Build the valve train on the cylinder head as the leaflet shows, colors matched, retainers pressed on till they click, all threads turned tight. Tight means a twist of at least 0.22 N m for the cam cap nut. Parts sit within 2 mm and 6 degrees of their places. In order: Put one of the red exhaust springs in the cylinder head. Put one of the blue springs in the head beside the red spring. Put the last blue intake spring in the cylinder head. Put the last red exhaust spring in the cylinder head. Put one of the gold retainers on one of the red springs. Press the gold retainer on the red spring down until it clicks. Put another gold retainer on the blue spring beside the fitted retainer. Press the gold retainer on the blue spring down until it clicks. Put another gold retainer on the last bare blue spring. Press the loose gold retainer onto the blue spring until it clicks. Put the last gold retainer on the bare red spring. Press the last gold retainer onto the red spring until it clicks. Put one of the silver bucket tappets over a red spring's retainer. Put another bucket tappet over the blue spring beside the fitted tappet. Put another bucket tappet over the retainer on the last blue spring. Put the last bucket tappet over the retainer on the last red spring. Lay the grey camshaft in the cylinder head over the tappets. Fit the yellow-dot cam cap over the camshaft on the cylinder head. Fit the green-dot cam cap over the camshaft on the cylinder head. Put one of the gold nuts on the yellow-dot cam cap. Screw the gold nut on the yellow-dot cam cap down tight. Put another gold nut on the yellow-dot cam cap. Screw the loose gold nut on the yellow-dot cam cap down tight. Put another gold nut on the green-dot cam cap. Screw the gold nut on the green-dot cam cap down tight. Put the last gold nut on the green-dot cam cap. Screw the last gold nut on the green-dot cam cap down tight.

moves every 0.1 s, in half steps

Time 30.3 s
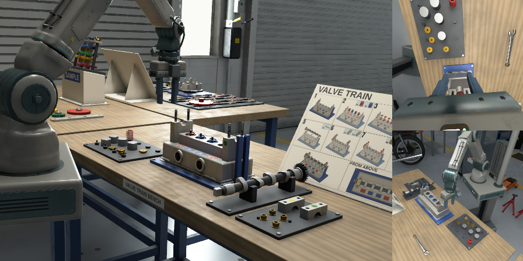C513 R479567631500600499579500562044e446471558

R438518581500500500500
R437522579
R437524579
R439528580
R440532577
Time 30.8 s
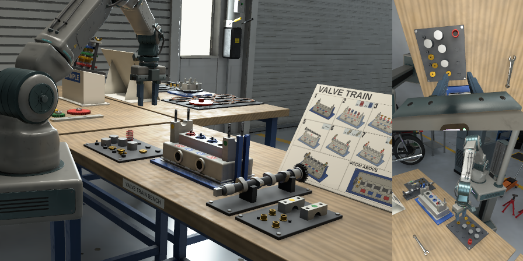C513 R460574656500600499579501562044e442481574

R442538576
R444542572
R448548567
R456552557
R469552541
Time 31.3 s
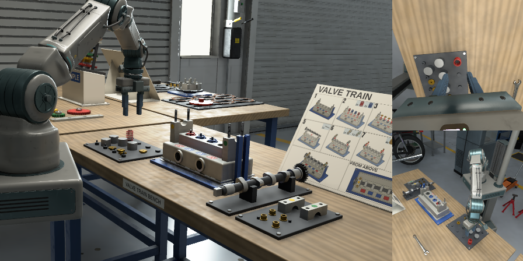C513 R446587674500600499579501562044e436497591

R482546524
R492534510
R499520503
hold
R502502499
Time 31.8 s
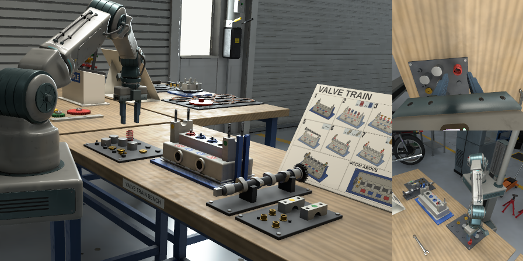C513 R445593676500600499579500562044e435502594

hold
hold
R498514501
R497528502
R498532501
R500528500
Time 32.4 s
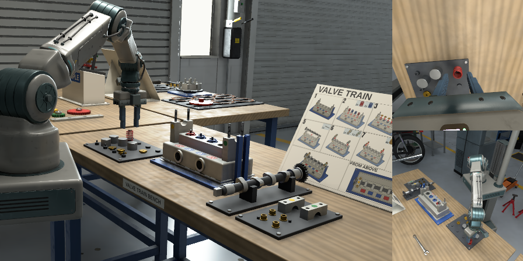C513 R445598676500600499579500562044e435505596

R500520500
R500512500
hold
hold
R500500500500500500460
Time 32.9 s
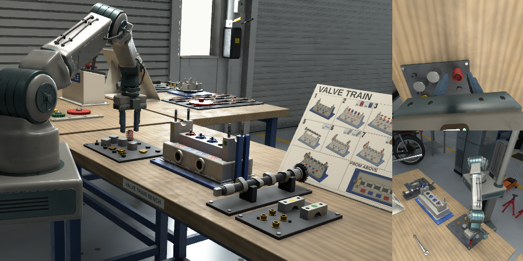C513 R445601676500600499579500562044e436506596

R500500500500500500460
R500500500500500500473
hold
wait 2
R501480497
R502460496
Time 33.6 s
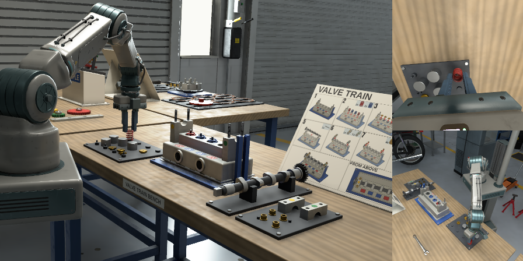C513 R445601676500600499579500562025e435505596

R509444487
R518438476
R532430458
R542428444
R549432435
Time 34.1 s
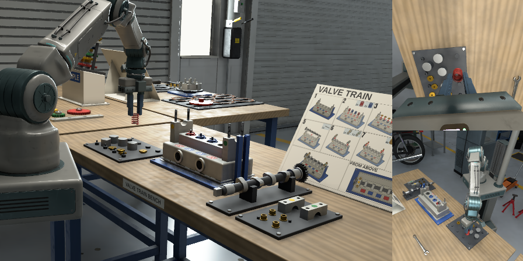C513 R451583667500600500579500562025e438492586

R552440433
R554446429
R555450427
R558454424
R560456423
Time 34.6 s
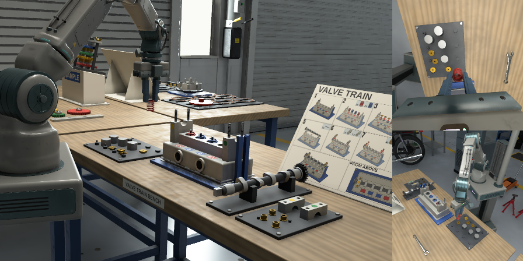C513 R464569650500600500579500562025e443477569

R560462423
R559466422
R562470419
R564472418
R564476418
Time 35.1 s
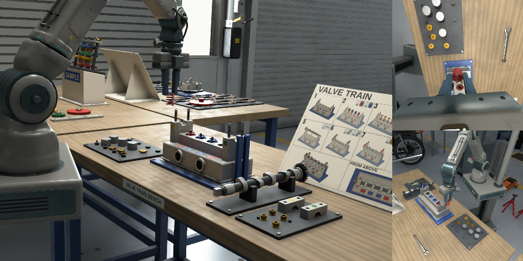C513 R483559626500600500579500562025e445468553

R562480419
R564486418
R566492417
R566498417
R566502417
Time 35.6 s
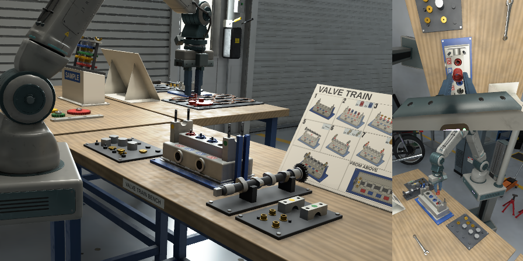C513 R500556603500600499579501562025e447464541

R566510417
R564520418
R560534423
R554544432
R539548449
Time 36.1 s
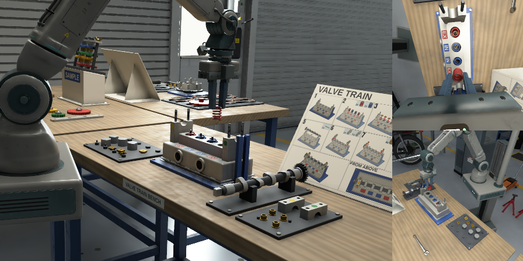C513 R516561584499600499579501562025e454466533

R526548467
R514540481
R505530492
R502516499
hold
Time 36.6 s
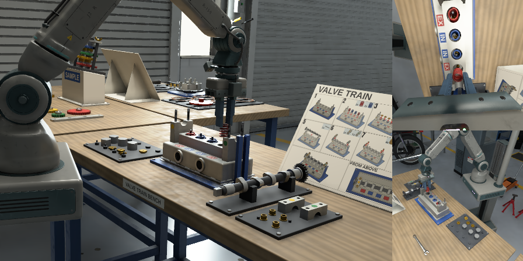C513 R520572577499600499579501562025e458469533

hold
hold
R500500500
R499506498
R499522498
R500534500
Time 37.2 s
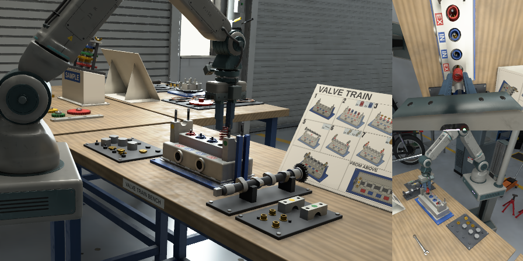C513 R521575577500600499579501562025e459470533

R500538500
R500534500
R499528498
R500524500
R500518500
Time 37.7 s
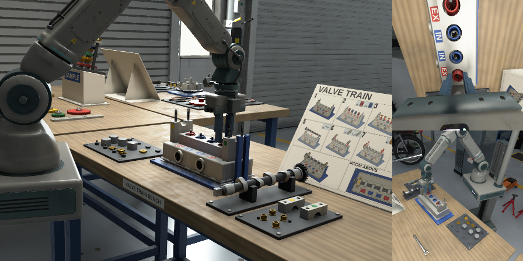C513 R520584577500600499579501562025e463473535

R500512500
hold
hold
hold
R500500500500500500513
hold
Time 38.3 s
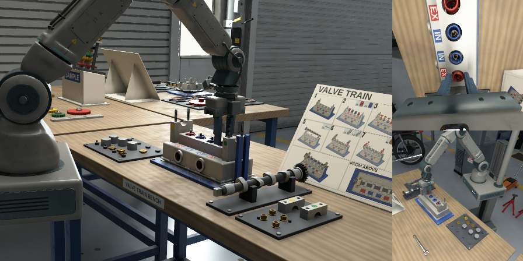C513 R520585577500600499579501562038e463473535

hold
hold
R500490500
R500470500
R495454503
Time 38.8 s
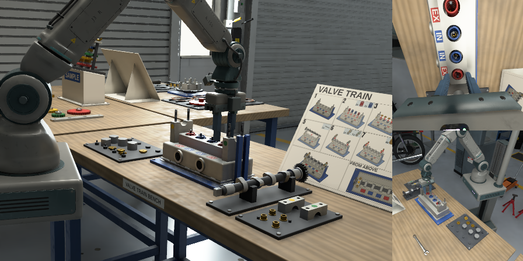C513 R520581577500600499579501562038e462472534

R488448510
R473448525
R454448544
R438452559500500500504
R429460567
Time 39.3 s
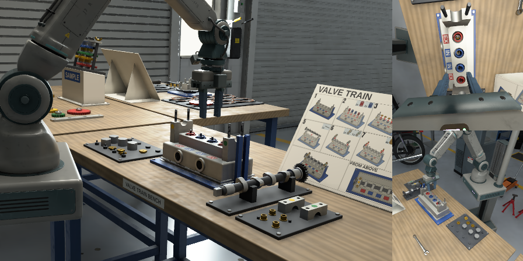C513 R509567588500600499579500562042e453466535

R426470569
R424480570
R423488573
R423496573
R423506573
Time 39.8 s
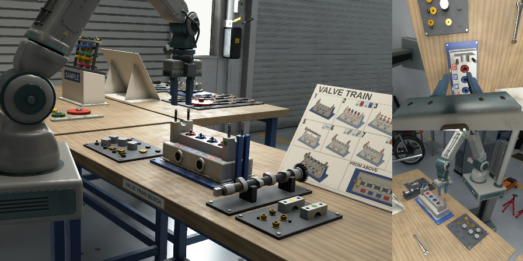C513 R491563606500600499579500562042e445464542

R425516572
R428530570e487512546
R431544566
R435556561
R442568554
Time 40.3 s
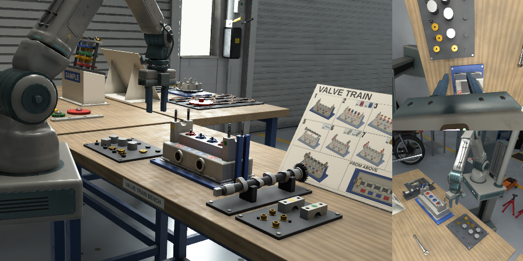C513 R469575626500600499579500562042e442468555

R451578546
R461586539
R471582528
R480572517
R489556509
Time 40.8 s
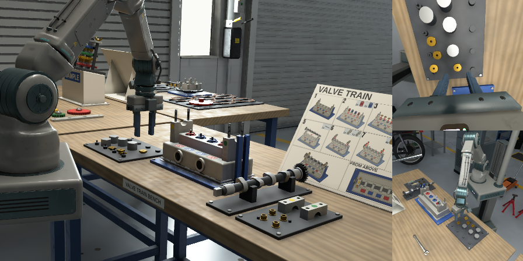C513 R461596634500600499579501562042e444478569

R496540505
R498524501
R500510500
hold
hold
hold
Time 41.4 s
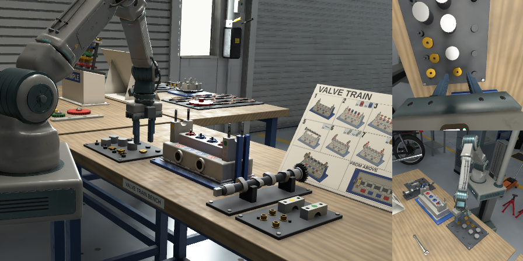C513 R461601635500600500579500562042e445481572

R497514499
R496528500
R498532501
R501524502
R500516500
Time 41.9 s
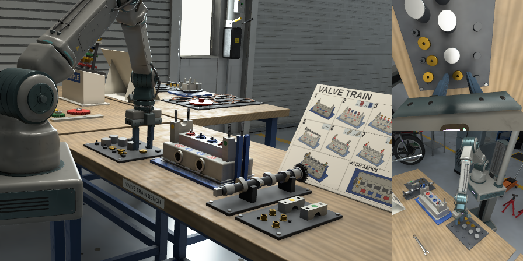C513 R460606635500600499579500562042e446484575

R499510498
R500506500
hold
R500500500
R499500498500500500460
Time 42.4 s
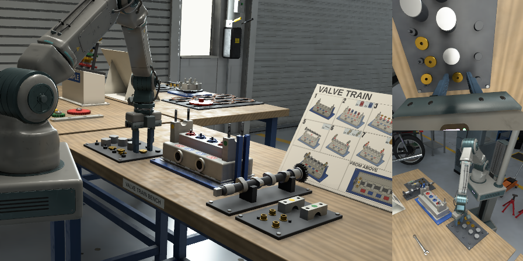C513 R460608635500600499578500562042e447485576

R500500500500500500460
R500500500500500500460
hold
hold
hold
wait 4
